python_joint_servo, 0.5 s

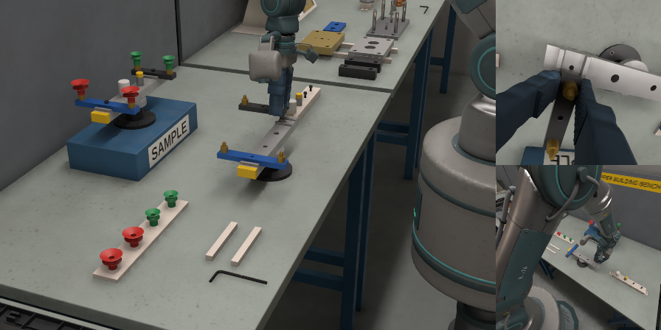R joints 17 33 111 13 38 -27, 518 -115 107, 0 15 -99, 2 99 15, 23. Torso joints 244. Base. Camera 52 1275 744, 32 -82 -47, -94 -35 -1
arm.servo_j([0.303, 0.583, 1.940, 0.230, 0.669, -0.471])
arm.gripper.move(0.023)
torso.move(0.244)
base.move(0.000, 0.000, 0.000)

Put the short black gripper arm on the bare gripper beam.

arm.servo_j([0.329, 0.515, 2.082, 0.252, 0.598, -0.525])
arm.gripper.move(0.000)
